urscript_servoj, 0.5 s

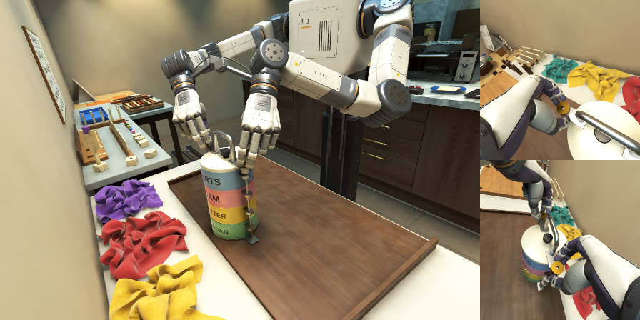R joints 76 17 -76 61 92 -56 -4, 667 13 250, -20 20 -96, 70 72 0, 27, tips 15 26 124, 24 68 125, 6 69 125, -9 39 62, -21 40 57. L joints 49 18 -36 87 8 -96 78, 688 179 251, 20 -19 -96, -70 -72 0, 29, tips 15 -25 124, 24 -69 126, 6 -68 125, -10 -41 61, -22 -41 55. Torso joints 800. Base. Camera 1019 556 488, -58 -69 -43, -73 68 -10
servoj([1.3277, 0.3051, -1.3210, 1.0687, 1.6091, -0.9799, -0.0705]) # right
rq_move(183) # right
set_thumb([0.015, 0.026, 0.124]) # right
set_index([0.024, 0.068, 0.125]) # right
set_middle([0.006, 0.069, 0.125]) # right
set_ring([-0.009, 0.039, 0.062]) # right
set_little([-0.021, 0.040, 0.057]) # right
servoj([0.8526, 0.3114, -0.6230, 1.5261, 0.1311, -1.6715, 1.3658]) # left
rq_move(179) # left
set_thumb([0.015, -0.025, 0.124]) # left
set_index([0.024, -0.069, 0.126]) # left
set_middle([0.006, -0.068, 0.125]) # left
set_ring([-0.010, -0.041, 0.061]) # left
set_little([-0.022, -0.041, 0.055]) # left
set_torso([0.800])
set_base([0.000, 0.000, 0.0000])

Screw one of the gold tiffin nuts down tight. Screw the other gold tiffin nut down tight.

servoj([1.3336, 0.3183, -1.3438, 1.1112, 1.5606, -0.9575, 0.0348]) # right
rq_move(205) # right
set_thumb([0.015, 0.030, 0.124]) # right
set_index([0.024, 0.064, 0.125]) # right
set_middle([0.006, 0.064, 0.125]) # right
set_ring([-0.010, 0.040, 0.066]) # right
set_little([-0.021, 0.039, 0.059]) # right
servoj([0.8467, 0.3329, -0.6175, 1.5368, 0.1756, -1.6300, 1.3037]) # left
rq_move(237) # left
set_thumb([0.015, -0.030, 0.124]) # left
set_index([0.024, -0.060, 0.125]) # left
set_middle([0.006, -0.063, 0.125]) # left
set_ring([-0.009, -0.040, 0.066]) # left
set_little([-0.021, -0.039, 0.060]) # left
set_base([0.000, 0.000, -0.0003])
